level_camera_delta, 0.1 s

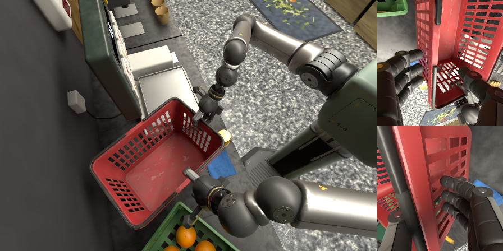R 16 697 344, -44 81 -40, 59 59 55, 2, tips 0 -10 144, 23 9 146, 0 9 147, -23 9 146. L 1 590 95, -35 85 39, -59 -52 62, 52, tips 0 37 145, 23 -33 147, 0 -33 147, -23 -33 147. Camera 1865, -2 90 44, 100 3 0

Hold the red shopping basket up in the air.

R505500505497499504499t500524486i500485494m500485494r500486494 L490500505499499501501t500499500i500499500m500499500r500499500
